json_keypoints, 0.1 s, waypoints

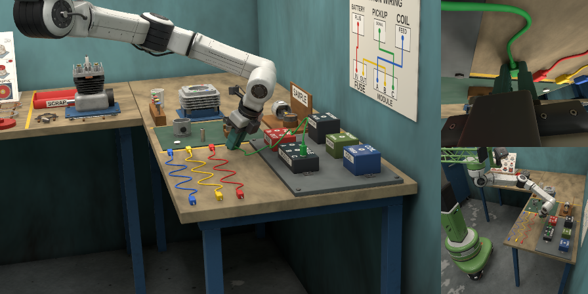R 841 147 19, -23 48 -85, -90 -43 0, 14. Base. Camera 144 -1731 631, 32 90 -30, 94 -34 -5
{"arm": {"points": [868.2, 89.5, 121.1, 855.9, 154.2, 19.4, 825.6, 139.7, 19.4]}, "base": [0.0, 0.0, 0.000]}

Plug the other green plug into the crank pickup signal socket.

{"arm": {"points": [867.0, 85.5, 160.1, 853.7, 140.1, 53.6, 836.0, 130.8, 52.9]}, "base": [0.3, 0.0, 0.000]}
